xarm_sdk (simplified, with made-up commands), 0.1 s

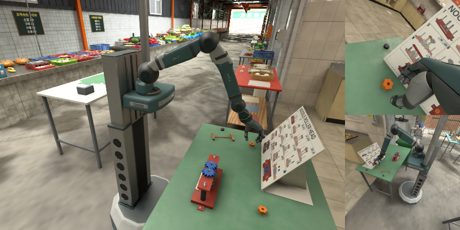R 635 158 58, -1 0 -100, 97 24 -1, 40, tips 15 19 124, 24 75 125, 6 75 125. Base. Camera 590 -863 652, -37 82 -44, 91 41 1
arm.set_servo_cartesian([634.9, 157.5, 58.1, -179.2, 0.0, 103.8])
arm.set_gripper_position(355)
arm.move_thumb(15.0, 19.5, 124.4)
arm.move_index(23.6, 74.6, 125.4)
arm.move_middle(6.2, 74.6, 125.3)
base.move(0.0, 0.0, 0.0)

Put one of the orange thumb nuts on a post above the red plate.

arm.set_servo_cartesian([641.3, 178.9, 53.0, -179.7, -0.2, 105.3])
arm.set_gripper_position(356)
arm.move_thumb(14.8, 19.8, 124.4)
arm.move_index(23.6, 75.0, 125.3)
arm.move_middle(6.2, 74.5, 126.0)
